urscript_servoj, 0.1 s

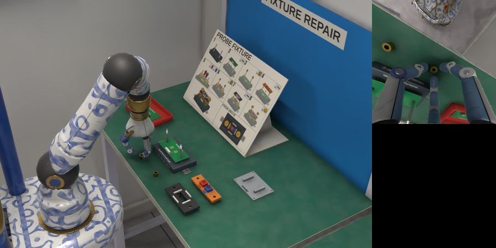R joints 19 32 63 127 -41 45 -27, 350 200 27, -1 0 -100, -14 99 1, 28, tips 0 -22 147, 19 11 147, -19 11 146. Torso joints 499. Base. Camera -8 -1093 1131, 30 75 -60, 93 -37 0
servoj([0.3263, 0.5571, 1.0970, 2.2150, -0.7070, 0.7904, -0.4716])
rq_move(206)
set_thumb([0.000, -0.022, 0.147])
set_index([0.019, 0.011, 0.147])
set_middle([-0.019, 0.011, 0.146])
set_torso([0.499])
set_base([0.000, 0.000, 0.0000])

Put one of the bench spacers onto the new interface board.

servoj([0.2977, 0.5735, 1.0629, 2.2208, -0.7362, 0.7664, -0.4481])
rq_move(204)
set_thumb([0.000, -0.022, 0.146])
